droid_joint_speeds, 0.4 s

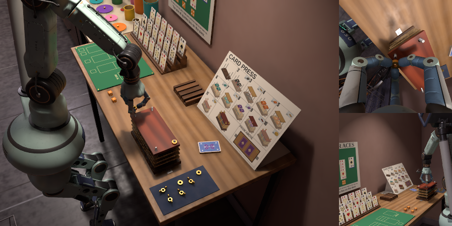R joints 36 -4 129 8 47 23, 251 -185 159, 0 0 -100, 43 -90 0, 15, tips 0 -16 132, 14 8 132, -13 7 133. Torso joints 228. Base. Camera -50 -1092 1079, 32 63 -71, 89 -45 0

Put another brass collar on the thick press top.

[-0.01, 0.04, 0.03, 0.01, -0.07, -0.01, 1.00, 0.000, 0.000, 0.000, 0.000, 0.000, 0.000, 0.000, 0.000, 0.000, 0.000, 0.000, 0.000, 0.000]
